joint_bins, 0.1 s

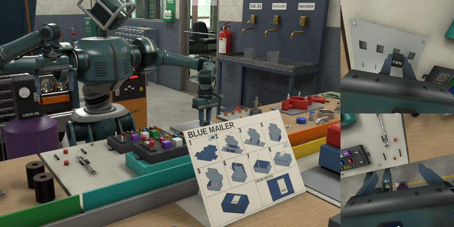R joints 109 77 -80 119 -71 113 -132, 336 -338 1125, 1 0 -100, -2 -100 0, 110. L joints 74 54 -78 99 80 -90 43, 475 274 916, 1 0 -100, -1 -100 0, 27. Torso joints 402. Base. Camera 1672 -718 1431, -79 53 -29, 56 83 0

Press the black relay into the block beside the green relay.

128 128 128 128 128 128 128 255 129 122 129 134 128 125 140 41 128 128 128 128
